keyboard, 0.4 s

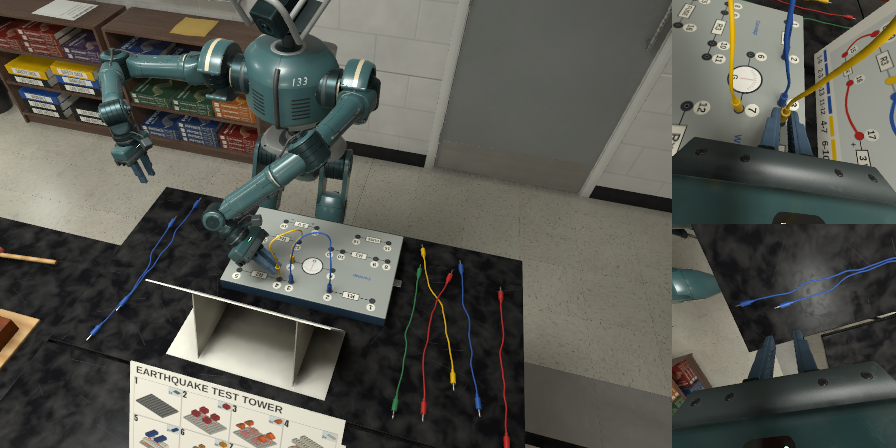R -537 893 1019, 14 99 -5, -33 0 -94, 26. L -147 996 765, 71 65 -28, -35 -2 -94, 12. Base. Camera 1883, 1 73 68, 100 -2 0

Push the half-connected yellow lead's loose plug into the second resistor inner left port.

L> d1 f4 s2 x11
